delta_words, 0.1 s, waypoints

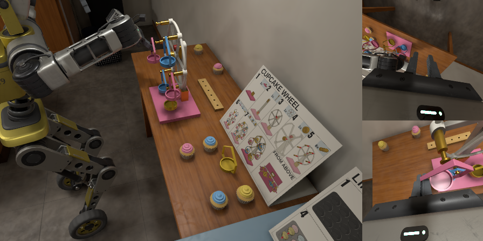R -137 558 1067, 65 73 19, 27 0 -96, 2. L -411 396 1106, 30 94 -16, -32 26 91, 24. Base. Camera 768, 0 70 72, 100 0 0

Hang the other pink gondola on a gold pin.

R right 22 down 3 away 6 tipaway 0 close 2 L right 0 tipaway 0 B500500500
